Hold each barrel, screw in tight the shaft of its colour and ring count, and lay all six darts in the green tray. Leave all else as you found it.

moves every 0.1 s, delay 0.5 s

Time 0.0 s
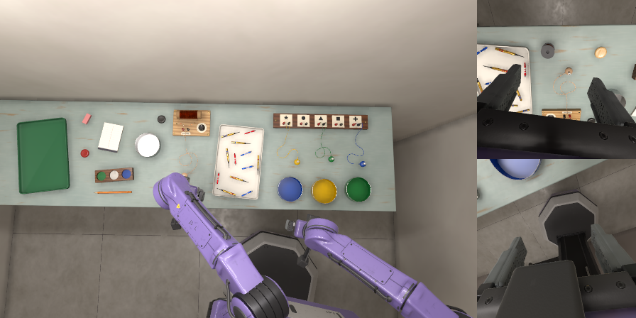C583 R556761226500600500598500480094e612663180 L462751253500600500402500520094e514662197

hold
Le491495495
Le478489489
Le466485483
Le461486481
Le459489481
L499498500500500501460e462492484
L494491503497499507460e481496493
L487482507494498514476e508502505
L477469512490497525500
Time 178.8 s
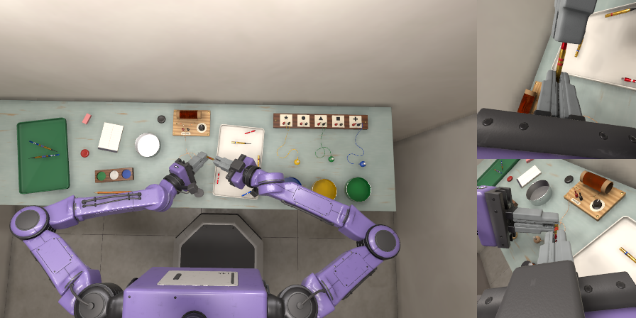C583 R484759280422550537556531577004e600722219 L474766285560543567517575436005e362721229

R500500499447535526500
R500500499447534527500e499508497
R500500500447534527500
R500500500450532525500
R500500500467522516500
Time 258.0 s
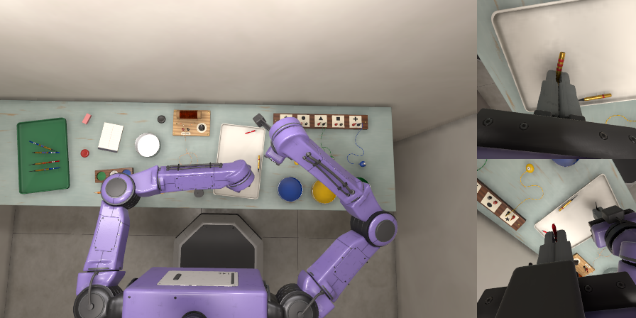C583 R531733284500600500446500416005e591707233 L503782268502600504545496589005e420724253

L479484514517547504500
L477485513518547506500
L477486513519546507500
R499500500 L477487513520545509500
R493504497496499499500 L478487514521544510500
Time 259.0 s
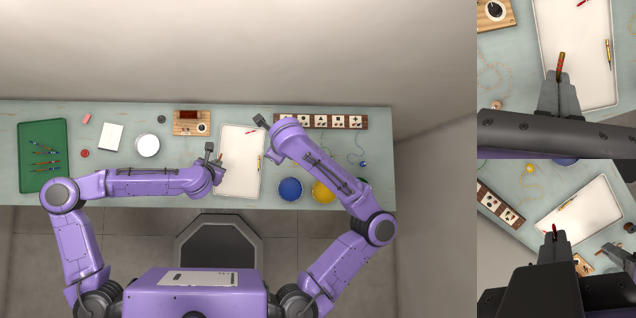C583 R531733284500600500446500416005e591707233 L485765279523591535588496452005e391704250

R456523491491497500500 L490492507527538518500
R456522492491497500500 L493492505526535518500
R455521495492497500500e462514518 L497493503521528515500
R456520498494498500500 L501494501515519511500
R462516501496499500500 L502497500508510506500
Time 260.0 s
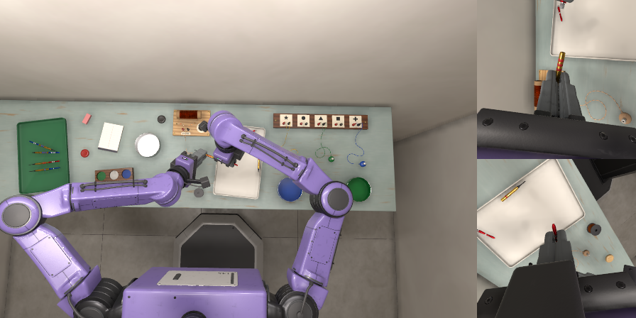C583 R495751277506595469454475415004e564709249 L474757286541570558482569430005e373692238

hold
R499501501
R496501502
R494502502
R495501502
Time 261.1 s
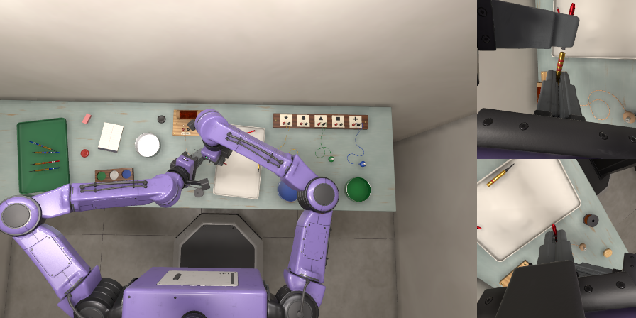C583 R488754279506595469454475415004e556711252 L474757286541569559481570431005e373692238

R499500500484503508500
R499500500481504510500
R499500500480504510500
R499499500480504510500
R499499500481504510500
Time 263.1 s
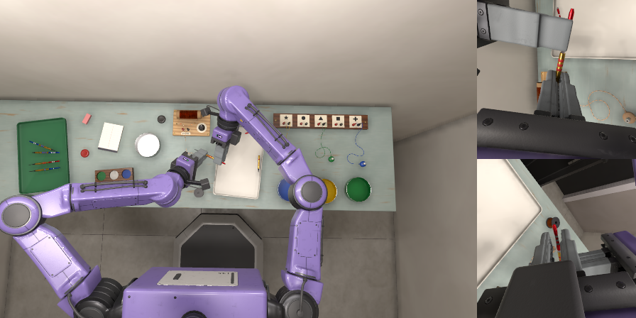C583 R487754278479564426460426446015e550715253 L474757286542569559481570431005e373692238

R497501501514528520500
R497501501518534525500
R498501501520536527500
R498501500521537527500
R498501500520537526500
R498500501520537527500e544525433
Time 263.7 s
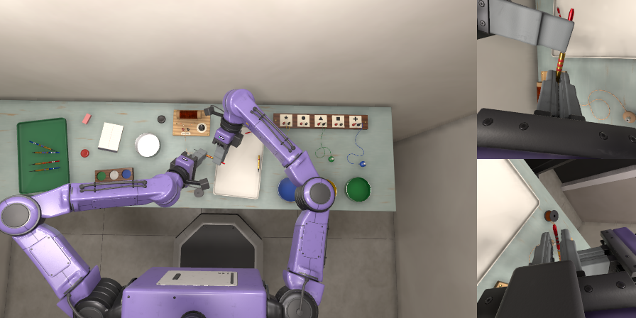C583 R486754279467566433460426446015e558718251 L474757286542569559481570431005e373692238

R499499502520537527500
R500497502518533524500
R501496503514526520500
R500496503509517514500
R499499502504509507500
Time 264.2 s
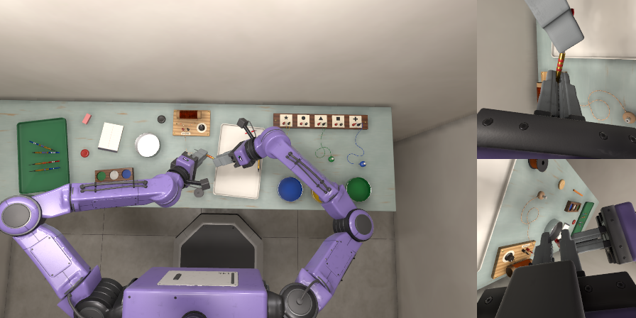C583 R485755279417554487460426446015e590734227 L474757286542569559481570431005e373692238

Re499504496
hold
hold
hold
R500500500478505511485
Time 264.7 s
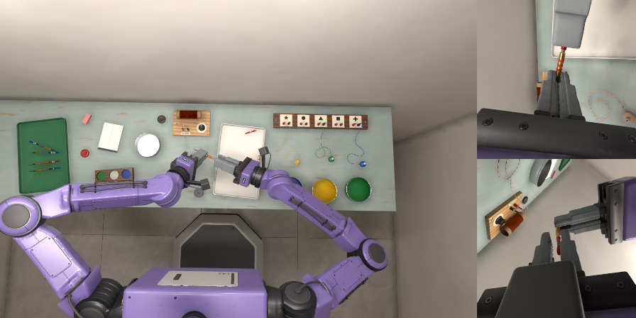C583 R485754280410519539461426446015e600741206 L474757286541569559481570431005e373692238

R500500499456510521500
R500499499443512528500
R500499500441512530500
R500500500440512530500e503486507
R500500500439512530500
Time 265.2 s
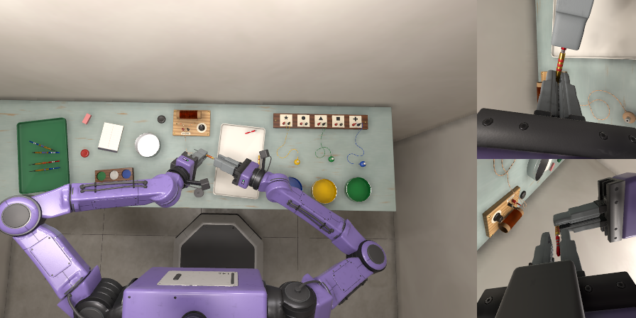C583 R485754280411517542461425446015e600742205 L474757286541569559481570431005e373692238

R500500500440511530500
R500500500440511530500
R500500500440511529500
R500500500440512529500
R499500500440512529500
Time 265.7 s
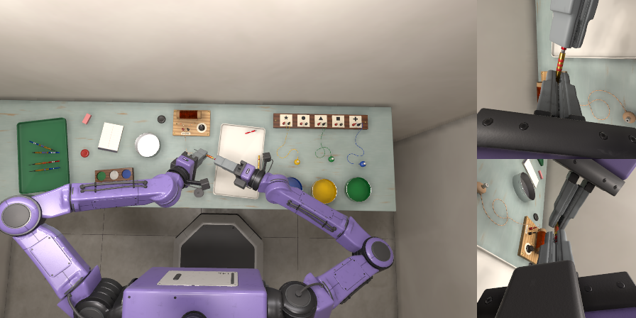C583 R485754280411517543496404529004e602734209 L474757286541570559481570431005e373692238

R499500500440512530500
R500500500440511530500
R500500500440511530500
R500500500440511530500
R499500499441512529500
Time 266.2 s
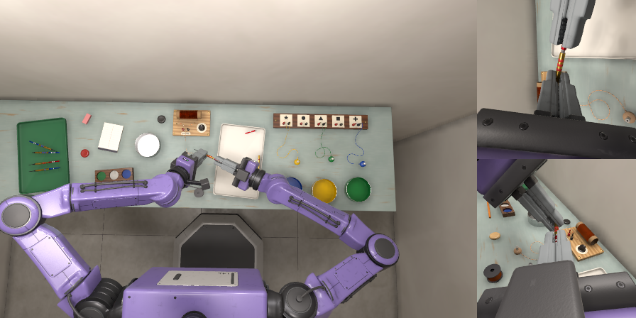C583 R485754280411517543540480590004e602728212 L474757286541570559481570431005e373692238

R499500499441512529500
R499500499441511529500
R499500500440511530500
R500500500440512530500
R499500500440512530500
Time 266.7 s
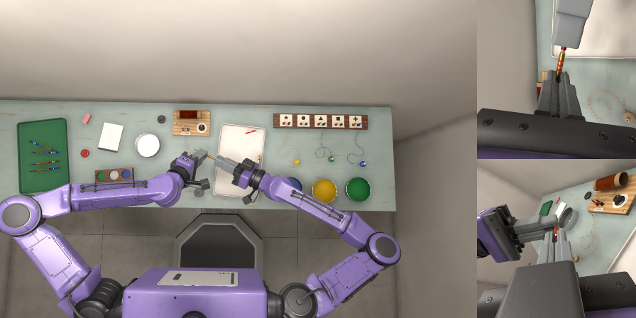C583 R485754280411518542538579548004e603726213 L474757286541570559481570431005e373692238

R499500500440512530500
R499500500441511530500
R499500500441511529500
R500500500441511529500
R500500500444511528500
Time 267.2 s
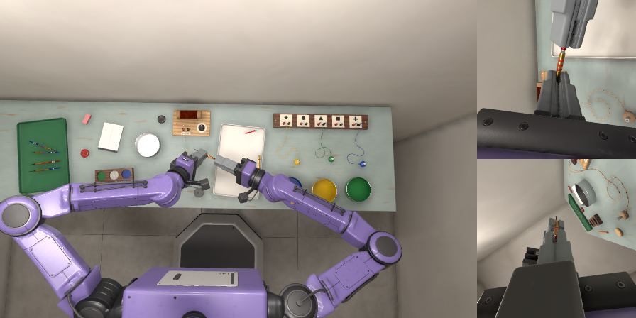C583 R485754280411517542494588452004e603725213 L474757286541570559480570431005e373692238

R499500500462508519500
R499500500482503508500
hold
R499500500500500500500
hold
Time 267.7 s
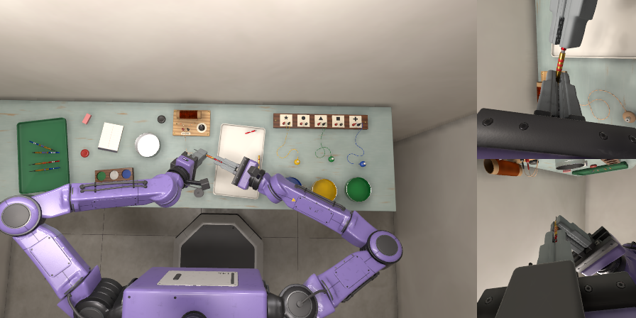C583 R484754280411517542457498410004e603723214 L474757286541570559480570431005e373691238

hold
hold
R500500500520496490510
R500500500540492480508
R500500500553489474500
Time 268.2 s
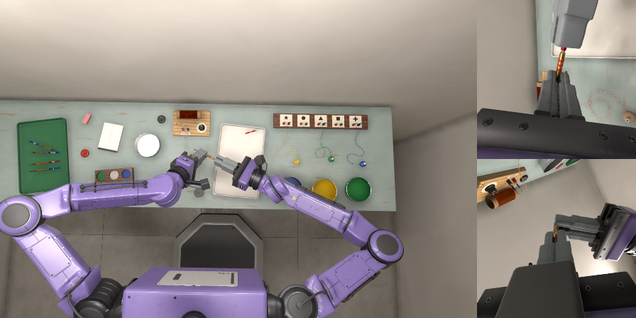C583 R484754280411517543454461420004e602723215 L474757286541570559481570431005e373692238

R500500500554489473500
R500500500554490473500
R499500500554490473500
R499499499554489473500
R500500499554489473500
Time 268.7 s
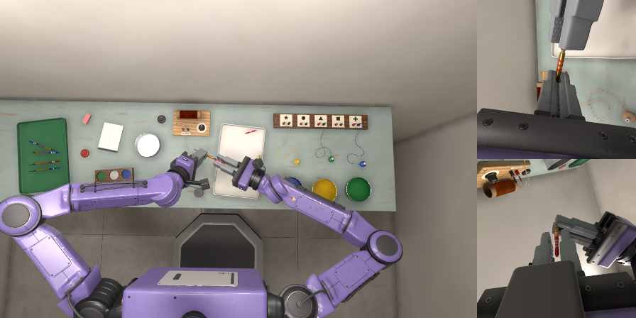C583 R484754280411517543455486412012e603724214 L474757286541569559481570431005e373692238

R500500500553489474500
R500500500553490474500
R500500500553490474500
R500500499554489473500
R500500500554489473500
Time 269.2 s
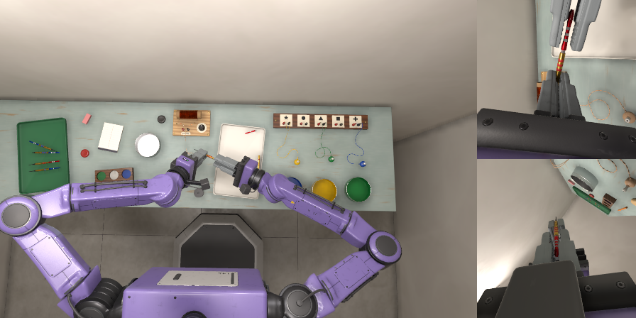C583 R484754280411517542484575436012e602725214 L474757286541569559481570431005e373692238

R500500500554490473500
R500500500553490473500
R500500500550490475500
R500500500534493483500
hold
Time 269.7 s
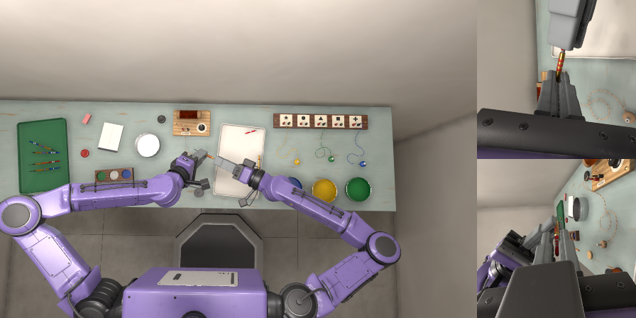C583 R484754280411517542524596511012e602726213 L474757286541570559481570431005e373692238

hold
hold
R500500500478504511488
R500500500456509522500
R500500500442512529500
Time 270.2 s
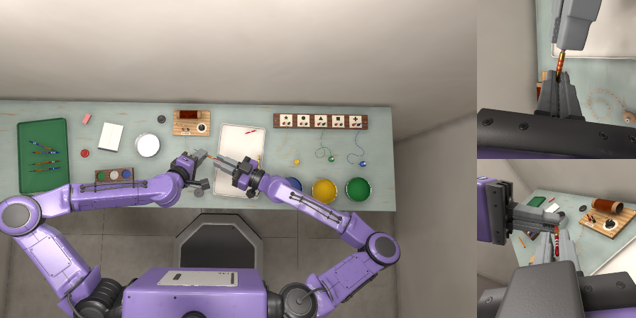C583 R484754280411518543546533582012e602727213 L474757286541569559481570431005e373692238

R500500500440512530500
R500499500440512530500
R500500500440511530500
R500500500440511530500
R500500500440512530500
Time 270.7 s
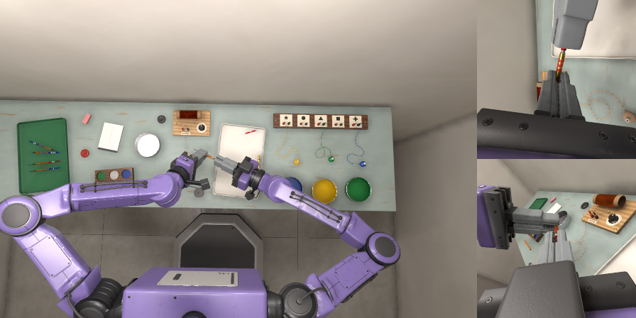C583 R484754280411518542545556570004e602727213 L474757286541569559481570431005e373692238

R500500500440512529500
R500500500441512529500
R500500500441511529500
R500500500440512530500
R500500500440512530500
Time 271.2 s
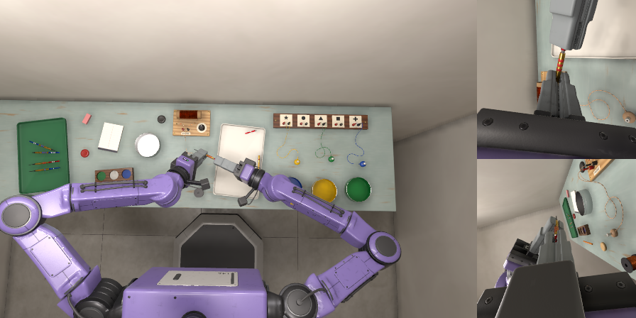C583 R484754280411517542508597478004e602726213 L474757286541570559481570431005e374692238

R500500500440512529500
R500500500441511529500
R500500500441511529500
R499500500440512530500
R499500499440512530500
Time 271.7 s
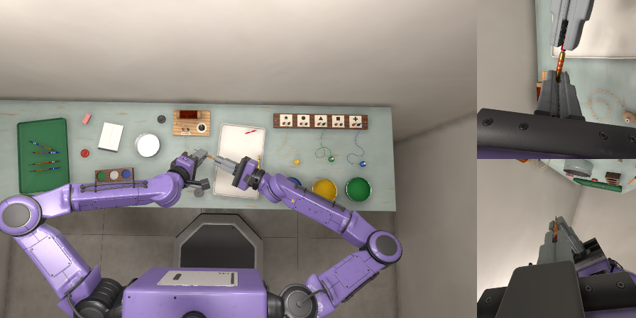C583 R484754280411517542463528411004e602724214 L474757286541570559480570431005e373692238

R499500499440511530500
R500500499440511529500
R499500500440511529500
R499500500440511529500
R499500499440511530500
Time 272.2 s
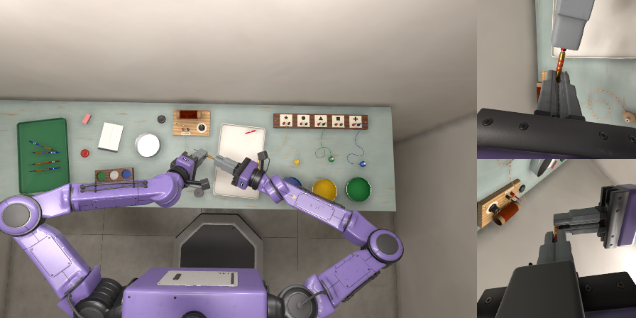C583 R484754281411517543459427444004e602722215 L474757286541570559481570431005e373692238

R500500499440512530500
R499500499440512530500
R499500500444511528500
R499500500462507519500
hold
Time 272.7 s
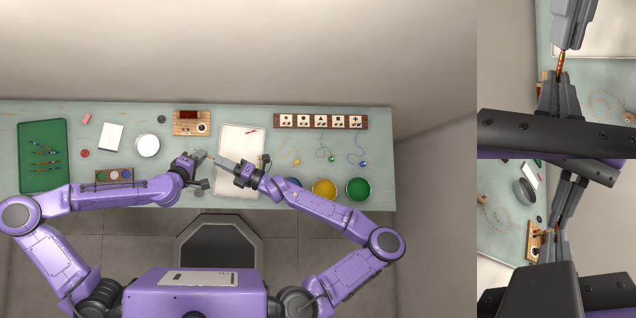C583 R484754281411517543502408540004e602718217 L474757286541570559480570431005e373692238

R500499500496500502500
hold
hold
hold
hold
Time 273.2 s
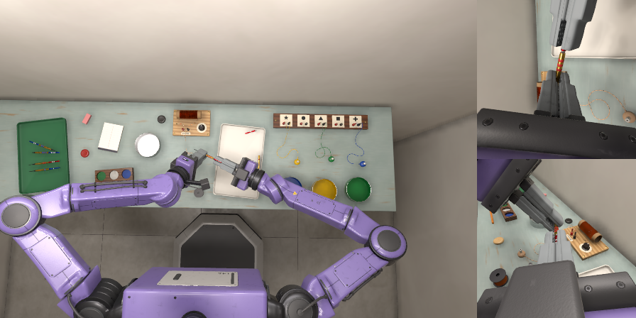C583 R484754280412518543540483590004e602715218 L474757286541570559481570431005e373692238

R499500500522496489510
R499500500544492478508
R500500499558489472500
R500499499560488471500
R500499500560488470500
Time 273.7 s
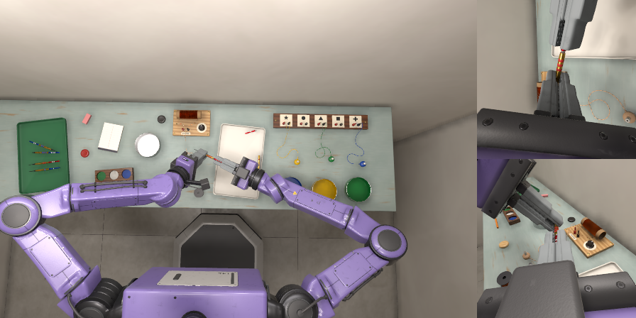C583 R484754280411518543541486590004e602715219 L474757286541569559481570431005e373692238

R499500500560488470500
R499500500561488470500
R500500500561488470500
R501500500560488470500
R500500499560488471500
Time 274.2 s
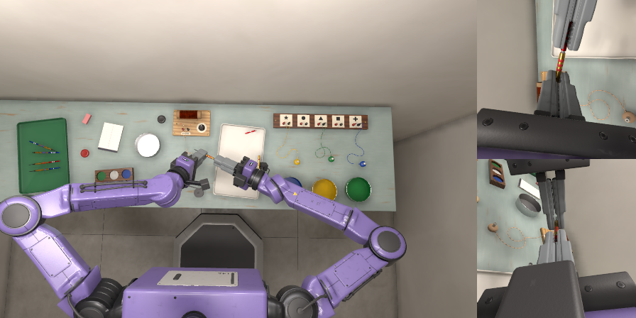C583 R484754280411517543511418556004e602717218 L474757286542569559481570431005e373692238

R500500499560488471500
R500500500560488471500
R500500500560489471500
R500500500560489471500
R500500500560489470500
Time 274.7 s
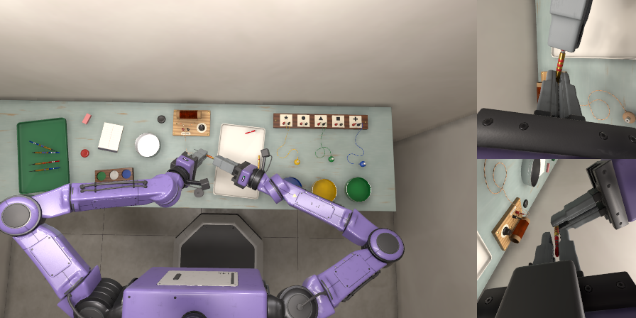C583 R484754280411517543464416460012e602721216 L474757286541570559481570431005e373692238

R500500500560488470500
R499500499559488470500
R499500499559488470500
R500500500560488471500
R500500500560488471500
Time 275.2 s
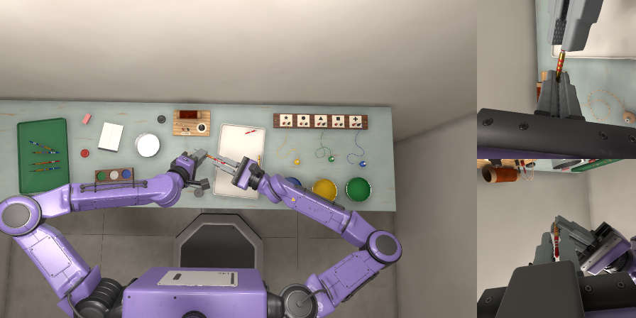C583 R484754280411517543458509410012e602724214 L474757286541570559481570431005e373692238

R500500500560488470500
R500500500559489470500
R500499500560489470500
R500500500560488471500
R500500500559488470500
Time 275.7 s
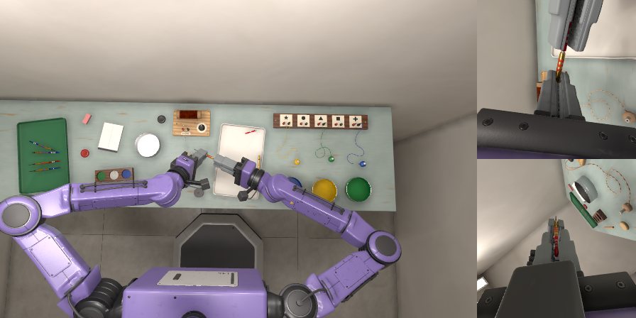C583 R484754280411517542499592462012e602725214 L474757286541569559481570431005e373692238

R500501500555489472500
R500500500538493481500
hold
hold
R500500499500500500500
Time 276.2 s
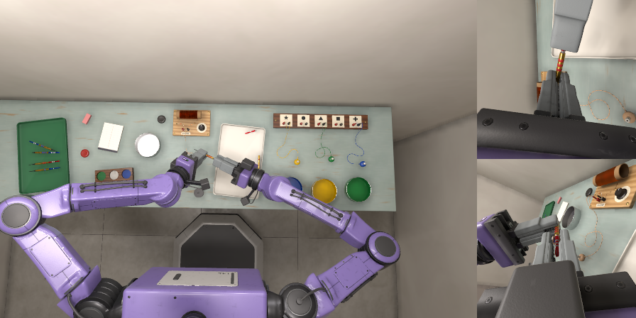C583 R484754280411517542541571557012e602727213 L474757286541569559481570431005e373692238

hold
hold
R500500500477504511488
R500500500455508522500
R500500500442511529500
R500500500441512530500
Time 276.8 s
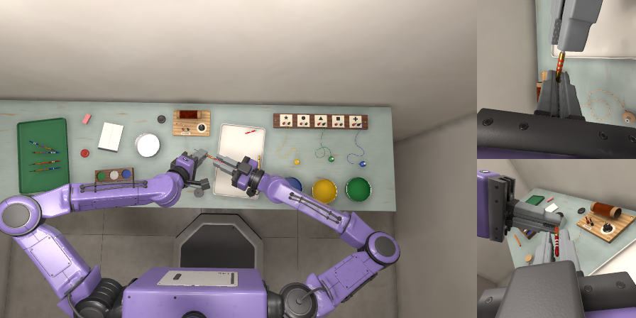C583 R484754280411518543546530583012e602727213 L474757286541569559481570431005e373692238

R500500500440512530500
R500500500440512529500
R500500500440511529500
R500500500440512529500
R500500500440512530500
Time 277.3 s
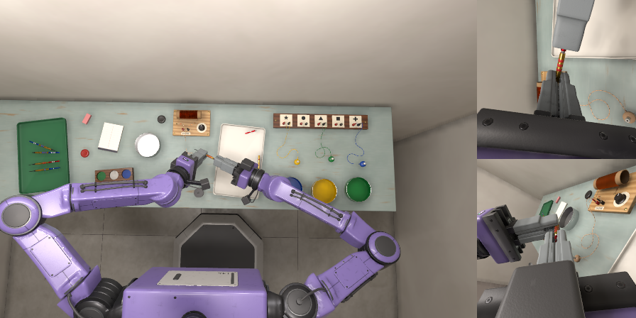C583 R484754280411518542538580547004e602726213 L474757286541570559481570431005e373692238

R500500500441512530500
R500500500441512530500
R500500500440511529500
R500500500440511529500
R500500500440512529500
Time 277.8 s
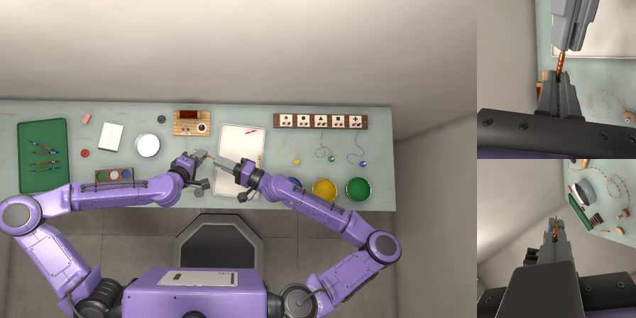C583 R484754280411518542494587450004e602725214 L474757286541570559480570431005e374692238

R499501500440512530500
R500500500441512530500
R499500500441511530500
R499500499440511529500
R499500499440511529500
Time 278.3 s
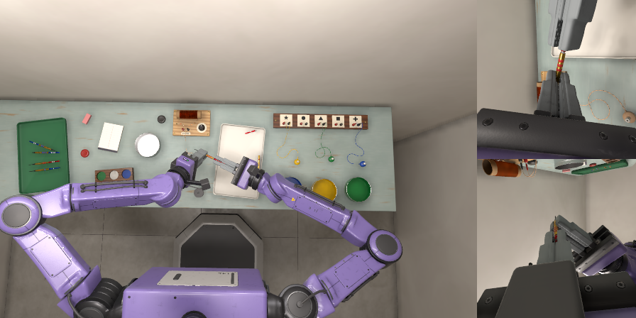C583 R484754280411517542456496410004e602724215 L474757286541570559480570431005e374691238

R499500499440511529500
R499500499440511530500
R499500499440512530500
R499500500440512529500
R499500499440511529500
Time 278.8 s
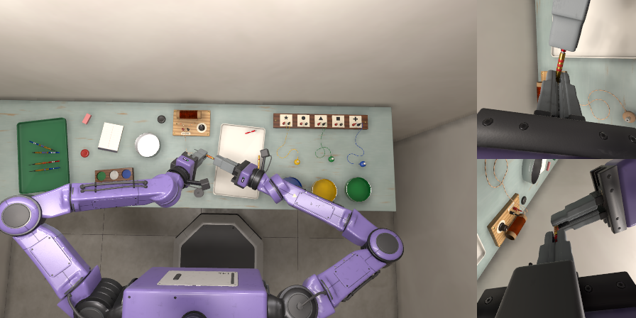C583 R484754281411517543469409471004e602721216 L474757286541570559480570431005e373691238

R499500499441511530500
R499500499444511529500
R499500500462507519500
R499499500482503509500
hold
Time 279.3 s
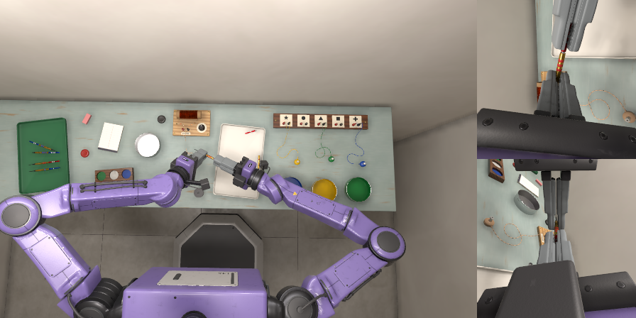C583 R484754281412518544517426565004e602718217 L474757286541570559481570431005e373691238

hold
hold
hold
R499500500522495489510
R499500500544491478508e500502500
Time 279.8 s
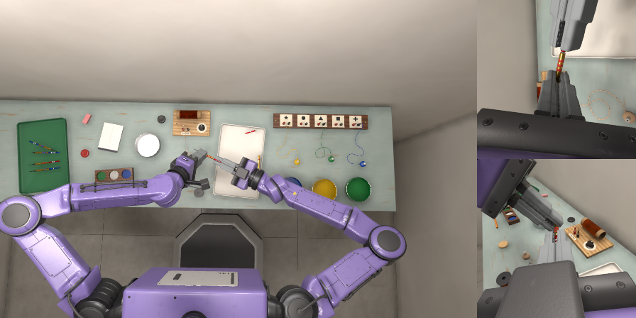C583 R484754280411518543541486590004e602716218 L474757286541569559481570431005e373692238

R499500500557489472500
R500500500559489471500
R501500500559488471500
R501500499560488471500
R500500500560488471500
R500500500559489471500e502509495
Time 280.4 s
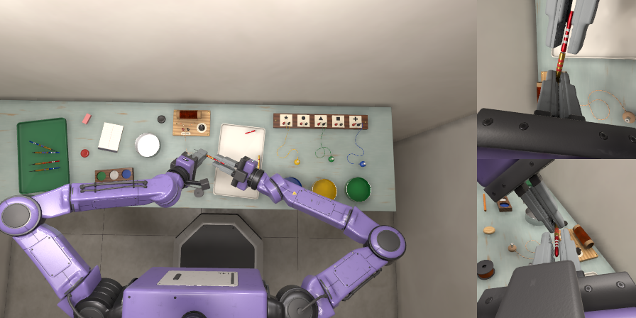C583 R484754281411518543529450581012e602717218 L474757286541570559481570431005e373692238

R500500500559489471500
R500500499559489471500
R500500500559489470500
R500500500559489471500
R500500500559488471500
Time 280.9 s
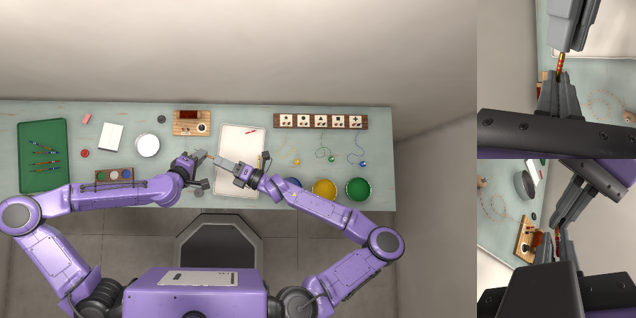C583 R484754280411517543482402501012e602719217 L474757286541569559481570431005e373692238

R500499500559488471500
R500499500559488471500
R500500499559489471500
R500500499559489471500
R499500499559488471500
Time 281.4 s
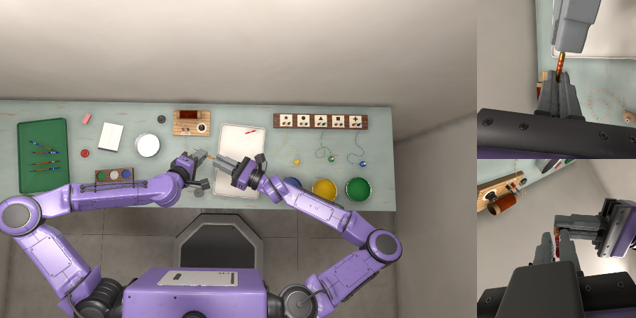C583 R484754280411517543454461420012e602724215 L474757286541569559481570431005e373692238

R499500500559488470500
R499500500559488471500
R500500500559489471500
R500500500559489471500
R500500500558489471500
